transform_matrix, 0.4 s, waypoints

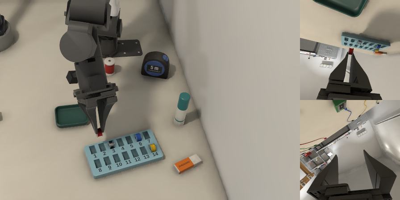R 256 -314 123, 98 4 -20, 3 94 33, 75. L 381 245 68, 69 13 -71, -18 98 -1, 11. Camera 878 195 733, -63 20 -75, 19 98 9
right matrix: -0.205 0.030 0.978 0.256 0.326 0.944 0.040 -0.314 -0.923 0.327 -0.204 0.123; gripper: 0.075
left matrix: -0.696 -0.183 0.694 0.381 -0.134 0.983 0.125 0.245 -0.705 -0.006 -0.709 0.068; gripper: 0.011

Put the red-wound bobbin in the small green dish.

right matrix: -0.205 0.030 0.978 0.256 0.326 0.944 0.040 -0.314 -0.923 0.327 -0.203 0.123
left matrix: -0.709 -0.176 0.683 0.300 -0.128 0.984 0.120 0.191 -0.693 -0.002 -0.721 0.046; gripper: 0.007
